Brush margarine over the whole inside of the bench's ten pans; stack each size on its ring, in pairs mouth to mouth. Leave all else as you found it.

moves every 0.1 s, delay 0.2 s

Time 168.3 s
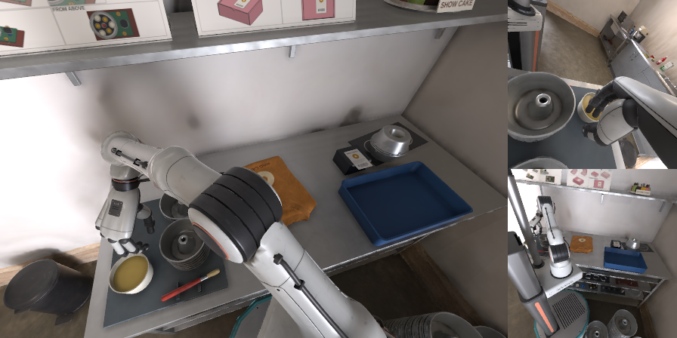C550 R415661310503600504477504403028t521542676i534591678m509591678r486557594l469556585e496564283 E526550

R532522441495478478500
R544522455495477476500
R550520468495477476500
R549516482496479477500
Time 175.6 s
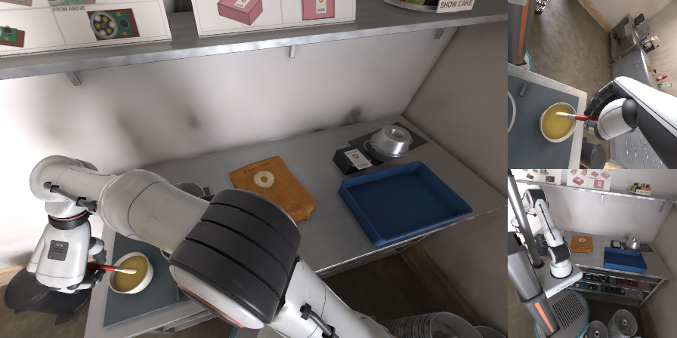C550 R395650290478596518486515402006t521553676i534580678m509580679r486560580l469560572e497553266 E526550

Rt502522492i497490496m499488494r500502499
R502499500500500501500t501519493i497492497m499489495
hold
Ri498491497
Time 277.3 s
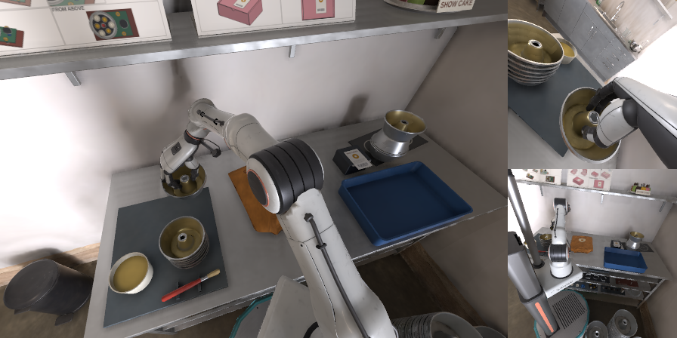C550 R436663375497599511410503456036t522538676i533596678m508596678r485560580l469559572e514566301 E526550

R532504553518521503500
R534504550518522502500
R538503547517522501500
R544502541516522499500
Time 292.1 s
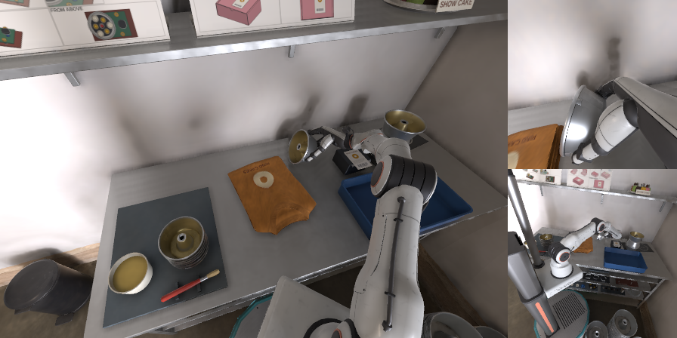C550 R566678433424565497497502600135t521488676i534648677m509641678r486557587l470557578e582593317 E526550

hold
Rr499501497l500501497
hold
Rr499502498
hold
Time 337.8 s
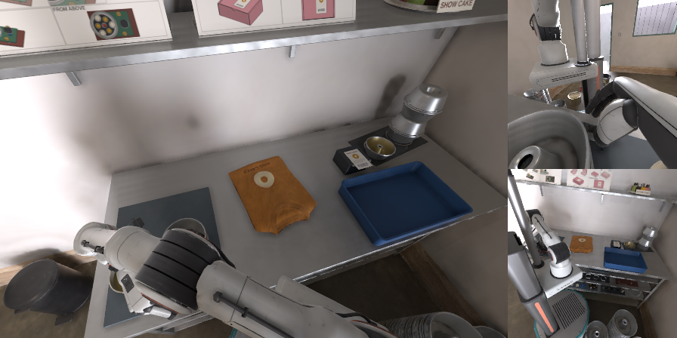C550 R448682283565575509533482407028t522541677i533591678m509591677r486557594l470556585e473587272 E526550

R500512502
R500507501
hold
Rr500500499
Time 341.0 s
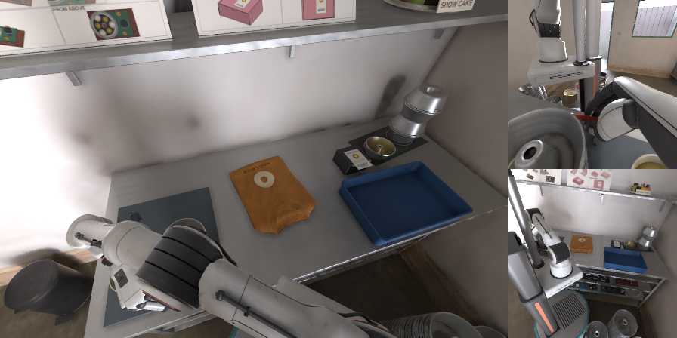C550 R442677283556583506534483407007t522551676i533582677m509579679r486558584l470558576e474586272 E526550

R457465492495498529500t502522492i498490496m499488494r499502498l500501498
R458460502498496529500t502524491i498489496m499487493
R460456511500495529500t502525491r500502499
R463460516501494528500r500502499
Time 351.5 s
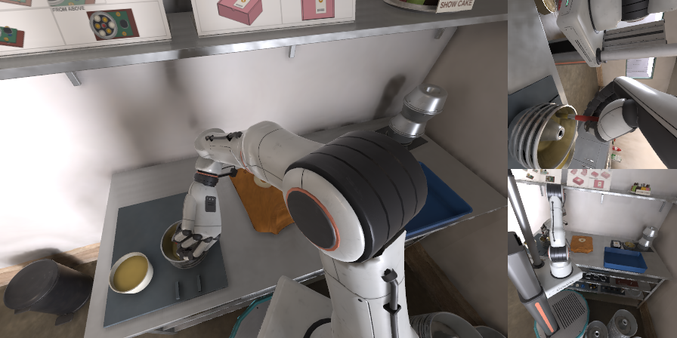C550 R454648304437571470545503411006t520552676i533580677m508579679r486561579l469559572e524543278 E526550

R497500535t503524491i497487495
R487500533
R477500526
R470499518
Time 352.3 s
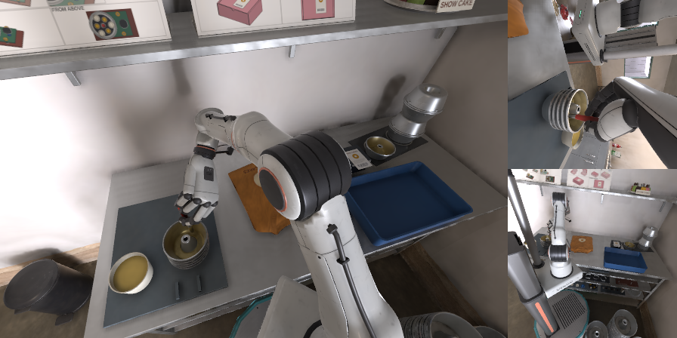C550 R446648327437571468546501411007t521552676i532581677m509578679r486561579l469559572e517557294 E526550

R489495473
R504492474
R514492481
R515491489
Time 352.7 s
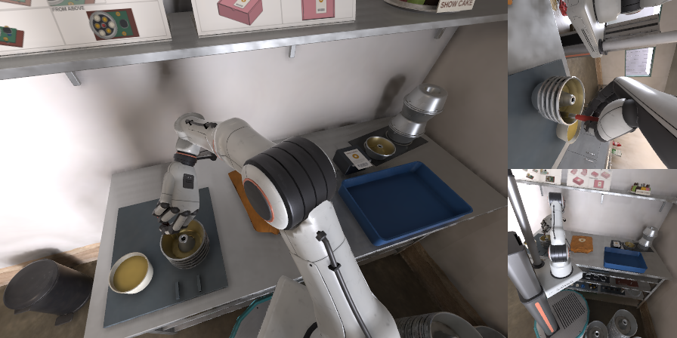C550 R435647319437572469545501411007t521552676i532581677m509579679r486561579l469559572e513556290 E526550

R512486496
R508482498
R501489491t501518494i499490496m500493497
R497501482
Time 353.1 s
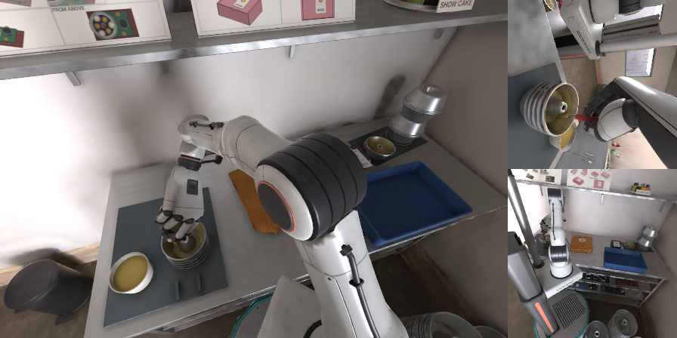C550 R440643314436571470545502411007t521552676i532581677m509579679r486561579l469559572e517550284 E526550

R503510480t501516494m500494497
R514512484t501518494m499493497
R520507495t501521493i498489496m499491496
R519500505t502524491i497488495m499490495
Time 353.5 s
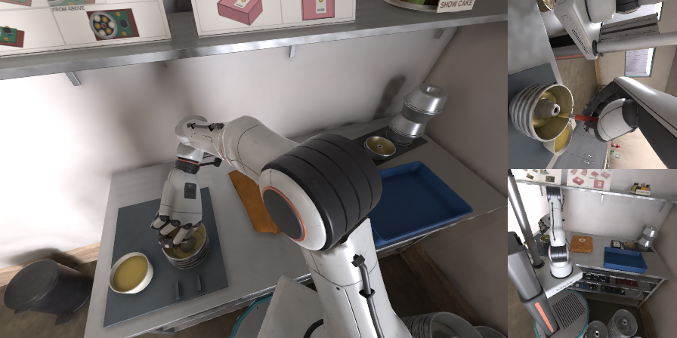C550 R440642308437571470545502411007t521551676i533580677m510579679r486561579l469559572e518547281 E526550

R511491509t502525491i497487495
R505484507t501518494i498490497m500493497
R509489499t502519493i498489496m499492496
R517500495t502518494i498490496m499493497
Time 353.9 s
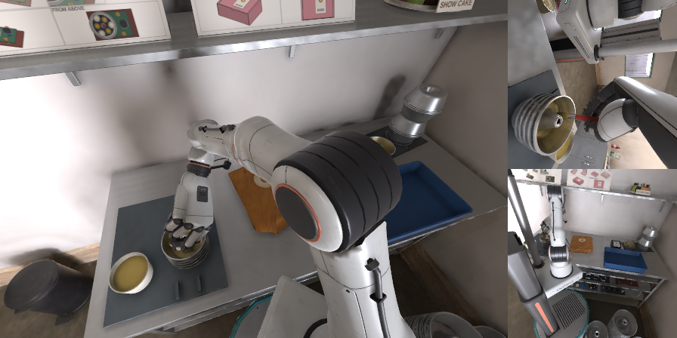C550 R447644308436571470545502411007t521552676i533580676m509579679r486561579l469559572e521546280 E526550

R520509502t501517495
R517512513m500493497
R505509518
R494502516t502518494
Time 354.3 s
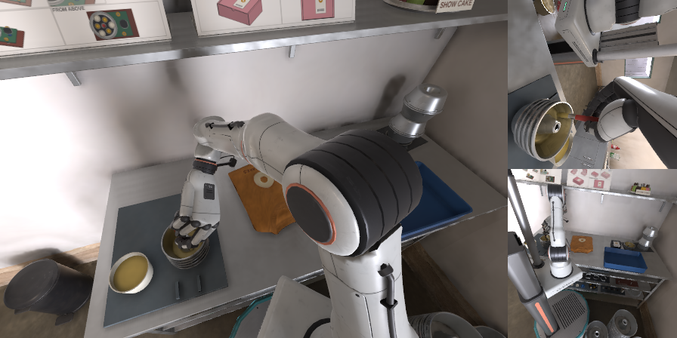C550 R452641308437571470545502411007t520551676i533581677m509579679r486561579l469559572e524544279 E526550

R491491508t502521493i498489496m500491496
R494483502t502518494i498490497m500493497
R500488507t502521493i498489496m499492496
R505501516t502524491i498487495m499490495
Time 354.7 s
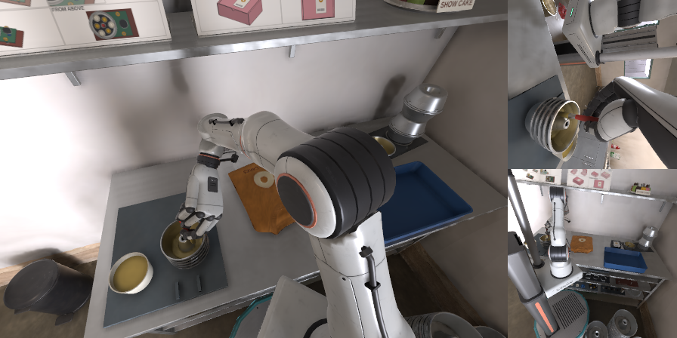C550 R453644315437571469545501411007t520551676i533581677m509579679r486561579l469559572e522547284 E526550

R498510519t503525491m499489495
R487513515t502518494i498490496m500493497
R482509503t502519493i498489496m499492496
R484501492t502522492i498488495m499491495
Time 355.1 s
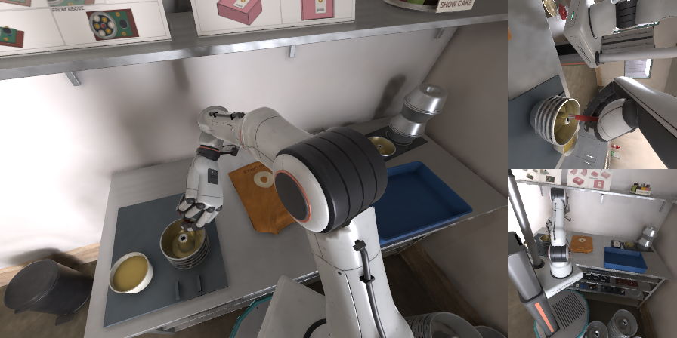C550 R452642321437571469545501411007t520552676i533580677m509579679r486561579l469559572e521550287 E526550

R491489489t503525491i497487495m499489495
R498481493t503522492i497488495m500491495
R501477501t503523491m500490495
R500479508t504525491i498487495m499489495
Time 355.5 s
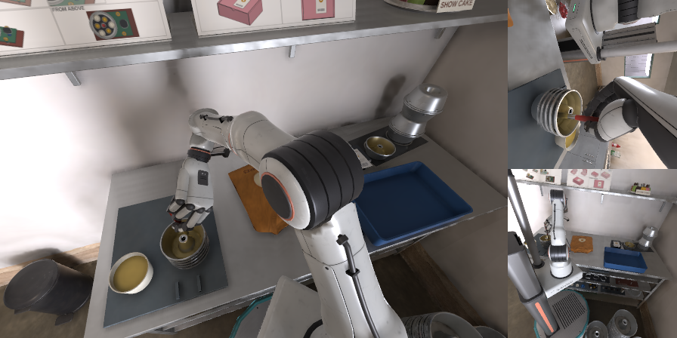C550 R446643320437571469545501411006t520552676i533580676m509579679r486561579l469559572e518552288 E526550

R500487507
R500496502
hold
R501499499t503518494i498490496m500492496
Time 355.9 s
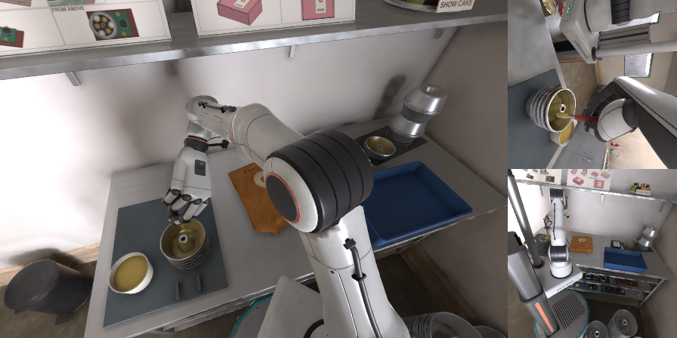C550 R445635322437571470545502411006t520552676i533580677m509579679r486561579l469559572e519551287 E526550

Rt503516495i498491497m500493497
hold
hold
R500499499
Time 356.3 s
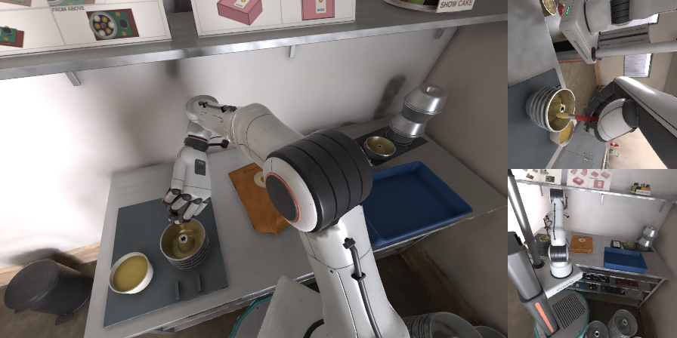C550 R445635322437571469545502411007t520551676i533580677m509579679r486561579l469559572e519551287 E526550

hold
hold
hold
R501486497500500499500
R501474492500500497500
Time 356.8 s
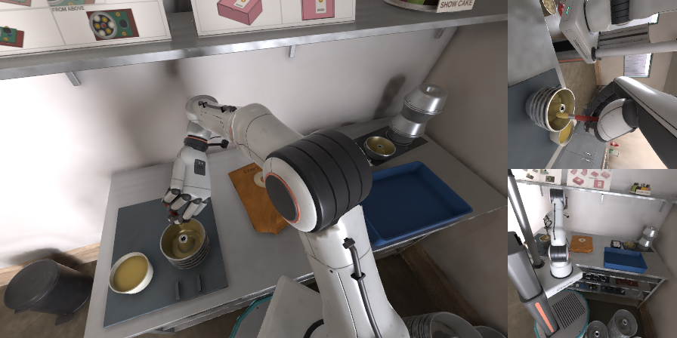C550 R445635322437571469545502411007t520551676i533580677m509579679r486561579l469559572e519551287 E526550

R503476478499500489500t503518494i498490496
R505490465498500481500t503521493i498488496m500491496
R504499458499499475500t503524492i498487495m499490495
R505505457500498472500t504525491m499489495
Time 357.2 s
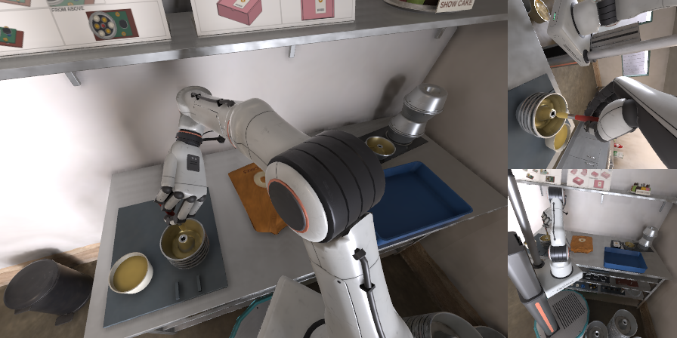C550 R446628318442576469545498411007t521551676i533580677m509579679r486561579l469559572e520548283 E526550

R501513462501497471500
R497522466503496471500
R490533469505495472500
R485541470507494474500t503518494i497490496m500492496
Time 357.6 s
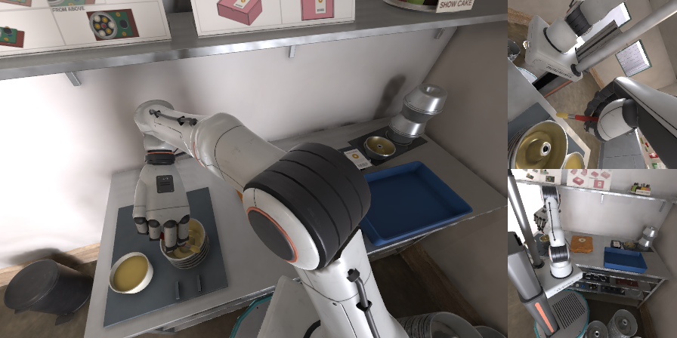C550 R449630302476592470542481411006t521552676i534580677m509579679r486561579l469559572e514547277 E526550

R484547469510493475500
R485549469513494476500t503521493i497489496m500491496
R490551473515495477500t503524491i498487495m499490495
R496550481515496478500t504525491m499489495
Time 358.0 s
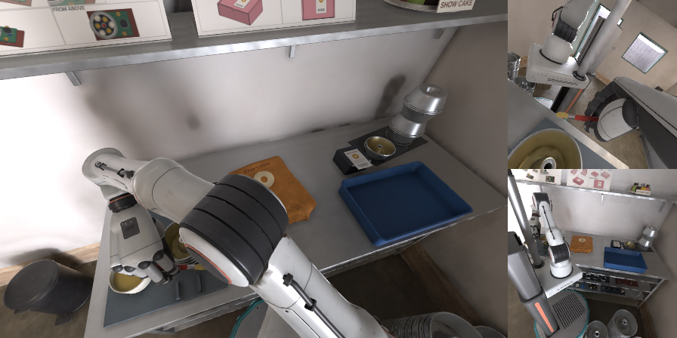C550 R445648290518596480540474412007t521552676i533580677m509579679r486561579l469559572e496558275 E526550

R502547492513498481500
R507542501511499484500
R509533506508500488500
R508523506506500493500
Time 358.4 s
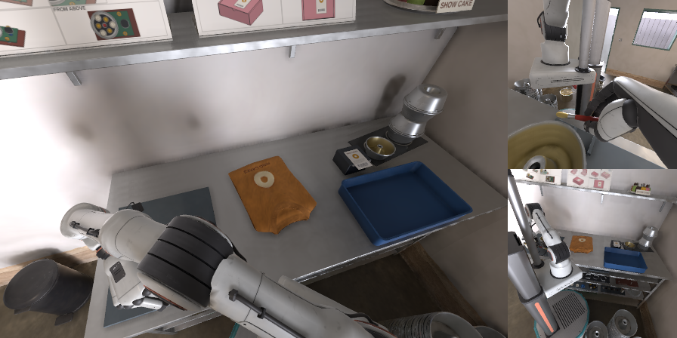C550 R444669283551586501537479410007t521552676i533580677m509579679r486561579l469559572e479576272 E526550

R505510504503500497500
R502503501501500500500
R501499501t503522492i497488495m499491495
Rt503516494i498490496m500493496
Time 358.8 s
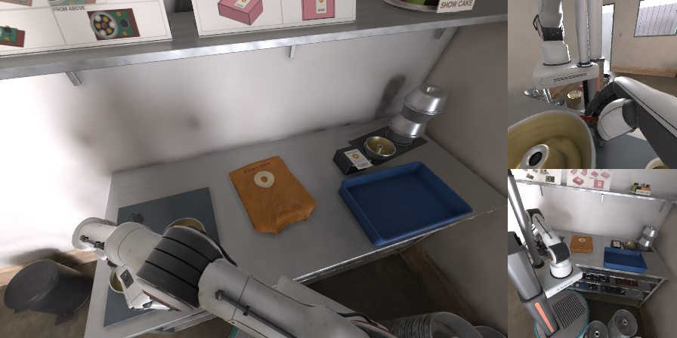C550 R448679285563577509534482408007t521552676i533580677m509579679r486561579l469559572e474586273 E526550

hold
Rm500493497
R501501500
R501507500
R501513500
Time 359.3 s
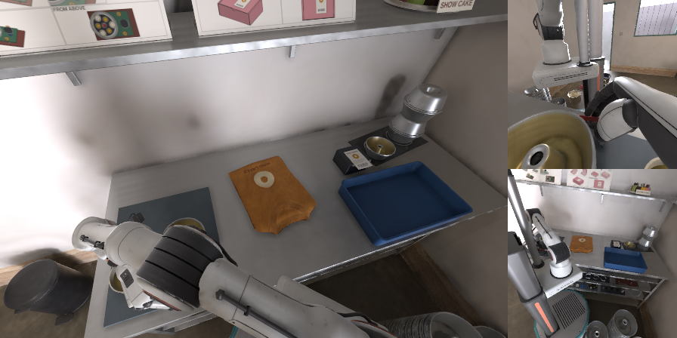C550 R448679285563577509535483408007t521551676i533580677m510579679r486561579l469559572e474586273 E526550

R502515500
R502513500
R501510500t503519494
R501508500t503517495
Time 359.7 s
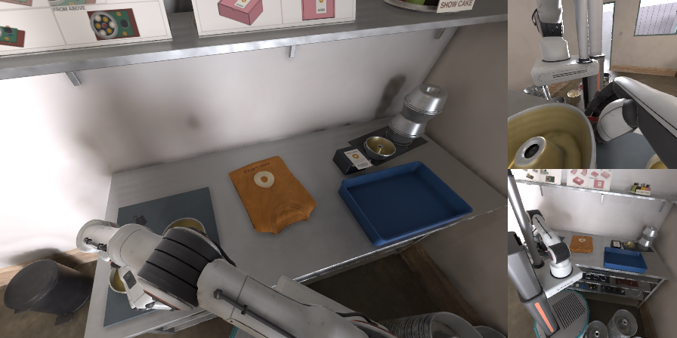C550 R448684285563577509534482408007t521551676i533580677m510579679r486561579l469559572e473589273 E526550

R501505500
R501501500t503518494m499492496
Rt503521493i497488496m499491496
Rt503524492i497487495m499490495
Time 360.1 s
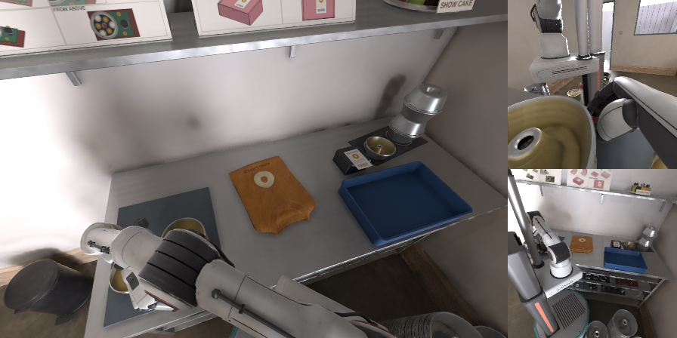C550 R448688285563577509534483408007t521551676i533580677m510579679r486561579l469559572e472591273 E526550

Rt503519494i498490496m499492496
Rt501506499i500496499m500497499
Rt500499500i501500500m500501500
Rt500498500i500501500
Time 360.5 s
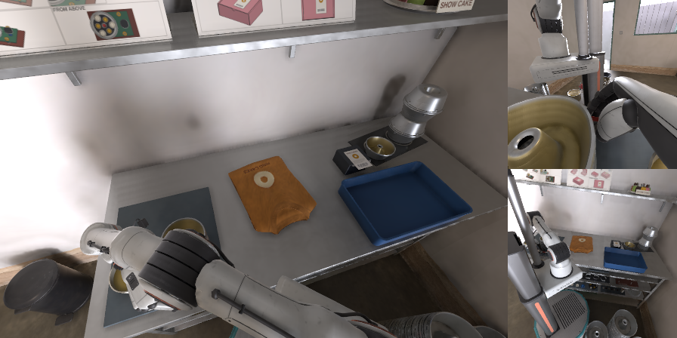C550 R448688285563577509535483408007t521552676i533581677m510580680r486561579l469559572e472591273 E526550

Rt500498500i499502500m500502500
Rt500498500i499502500m500503500
Rt500495499i500506500m500508500r500499502l500499502
Rt500491499i500510500m499515499
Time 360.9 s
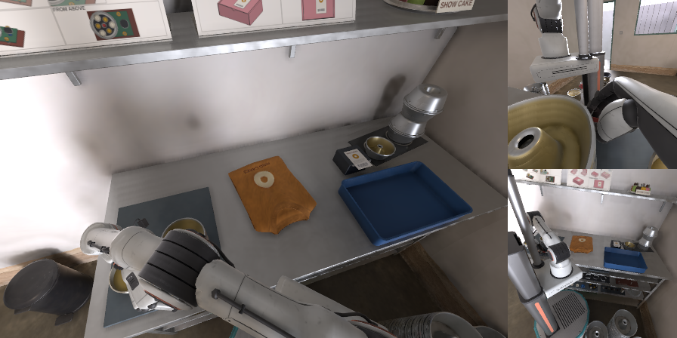C550 R447688285563577509535483408012t521548677i534582677m510580679r486561579l469559572e472591273 E526550

Rt500494500i500508501m499515499r500497508l501497507
Rt500497501i500503501m499507499r500498505l501499504
Rm500499500r500496506l501498507
Rt500498501m500496500r500497505l501499506
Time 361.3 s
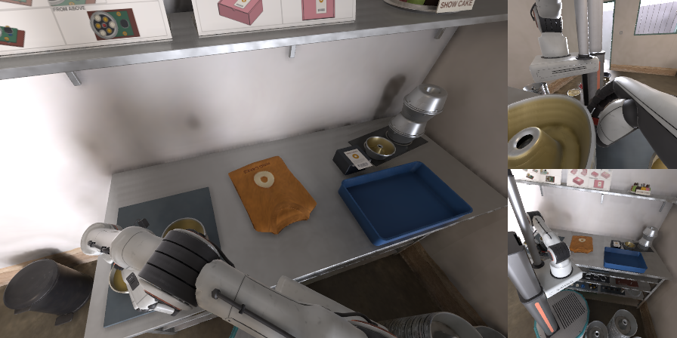C550 R448688285563577509535483408027t521543675i533590677m509591678r486560581l468558574e472591273 E526550

hold
R502497500t500497501r500500503
R502494500r500501502l501500501
R501489501r500501502
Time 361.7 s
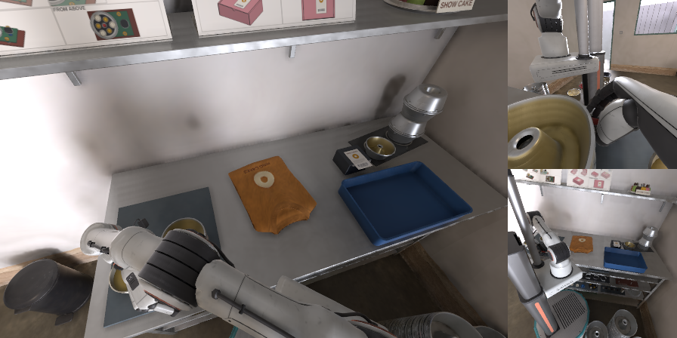C550 R447688285563578509535483408028t522542676i533591678m509593678r486555590l469555583e472591273 E526550

R501486501r500501502
R501490500
R502496500
hold
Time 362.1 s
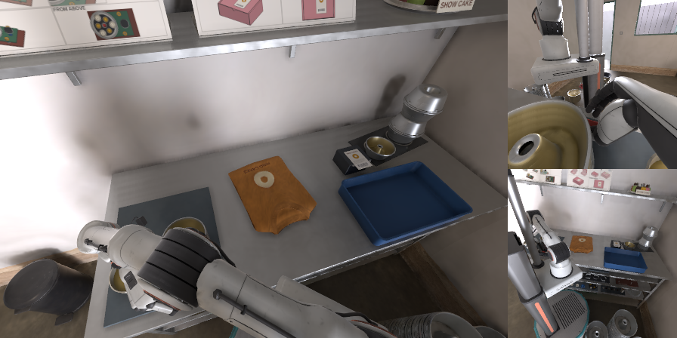C550 R448684285562578509535483408030t521540677i533591678m509592678r486556593l470555584e473589273 E526550

Rt501500499
R501497500t501497499i500503500m500502500
R500486499499501501500t501493499i500506500m500505500
R498472498498502504500t501492500
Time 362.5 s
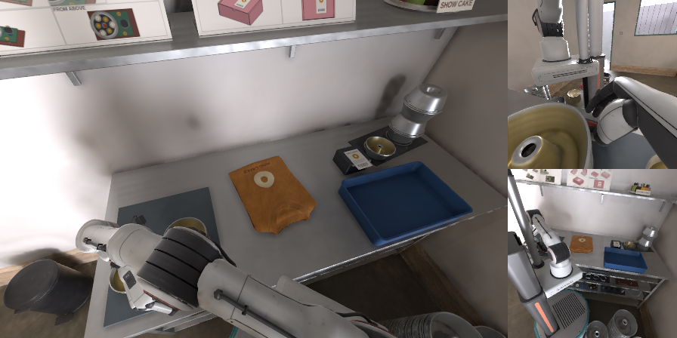C550 R448683285563578509535483408030t521541677i533591678m509592678r486557594l470555584e473588273 E526550

R493462496496506510500
R489456495495511515500t500499500
R492449501495513519500t500502500
R497444510496512522500
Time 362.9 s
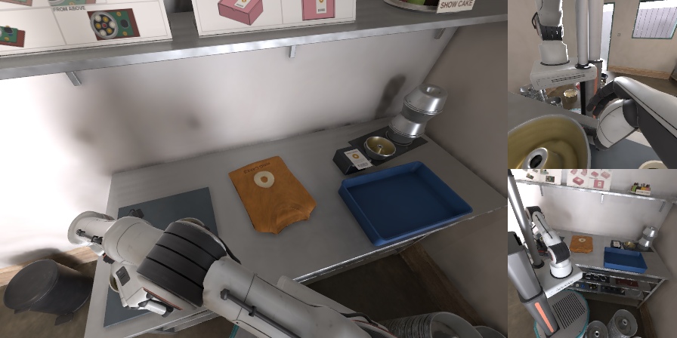C550 R445673284557582505533482407042t522534676i533597678m509597678r486557594l470555584e477580272 E526550

R502455530499511523500
R505470550501511523500
R508488557502509519500
R510496554504507515500
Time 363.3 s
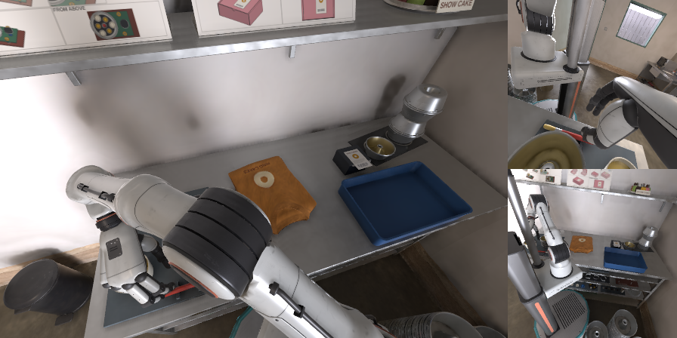C550 R441653288528596494521487403040t522536676i533597678m509597678r486557594l470555584e494559274 E526550

R510500539506506511500
R511498527506504508500
R508497513505502505500
hold
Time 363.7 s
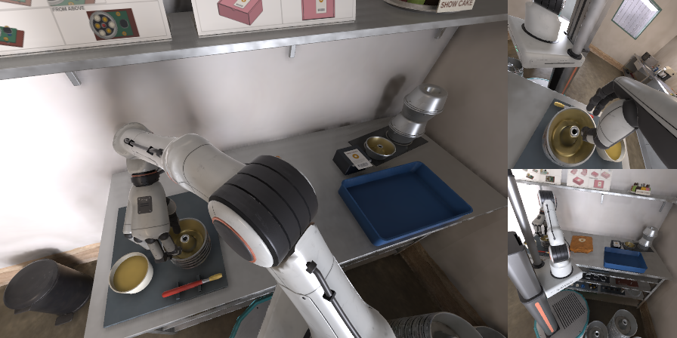C550 R444650310504600496511496401040t522536676i533597678m509597678r486557594l470555584e505554279 E526550

R501499500501500500500
hold
R501500499
hold
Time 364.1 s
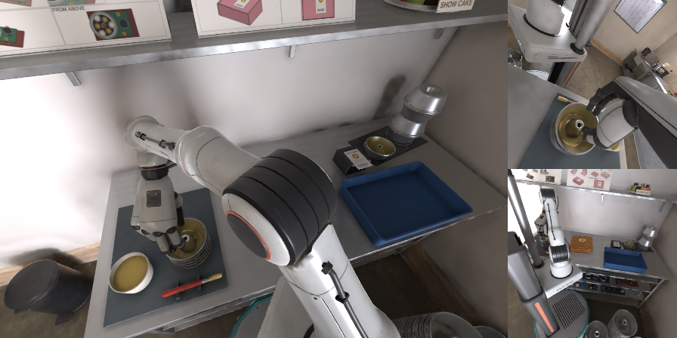C550 R445649314499600500509500400040t522536676i533597678m509597678r486557594l470555584e508552279 E526550

hold
hold
R502508500
R503516501
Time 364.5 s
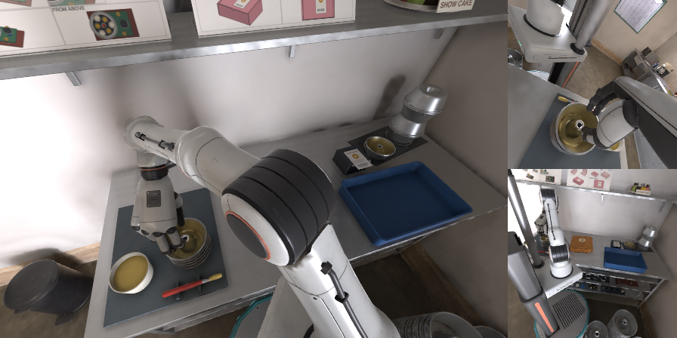C550 R445649314500600500509500400040t522536676i533597678m509597678r486557594l470555584e508552279 E526550

R504520502
R503519501
R503519500
R502517500
